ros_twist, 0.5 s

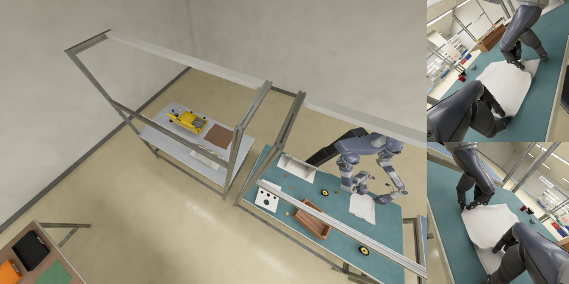R 346 141 839, 15 -3 -99, 96 -22 15, 43, tips 14 -12 122, 17 49 124, 6 43 74, -10 40 66, -21 39 60. L 449 236 838, 3 -16 -99, -15 98 -16, 2, tips 15 -21 124, 20 -35 119, 6 -43 69, -10 -41 61, -21 -40 56. Base. Camera 305 -1440 2501, -51 10 -86, 23 97 -3

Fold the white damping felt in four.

right_twist: {linear: {x: 0.013, y: -0.004, z: 0.000}, angular: {x: 0.00, y: 0.00, z: 0.00}}
right_gripper: {position: 0.005}
right_thumb: {thumb_x: 0.001, thumb_y: 0.045, thumb_z: 0.004}
right_index: {index_x: 0.007, index_y: -0.036, index_z: -0.018}
right_middle: {middle_x: 0.000, middle_y: 0.000, middle_z: -0.011}
right_ring: {ring_x: 0.000, ring_y: 0.000, ring_z: -0.010}
right_little: {little_x: 0.001, little_y: 0.000, little_z: -0.007}
left_twist: {linear: {x: 0.002, y: -0.014, z: 0.000}, angular: {x: 0.00, y: 0.00, z: 0.00}}
left_gripper: {position: 0.000}
left_thumb: {thumb_x: 0.000, thumb_y: -0.008, thumb_z: 0.000}
left_index: {index_x: 0.000, index_y: 0.000, index_z: 0.000}
left_middle: {middle_x: 0.000, middle_y: 0.000, middle_z: -0.011}
left_ring: {ring_x: 0.000, ring_y: -0.002, ring_z: -0.008}
left_little: {little_x: -0.001, little_y: -0.003, little_z: -0.005}
cmd_vel: {linear: {x: 0.000, y: 0.000}, angular: {z: 0.000}}
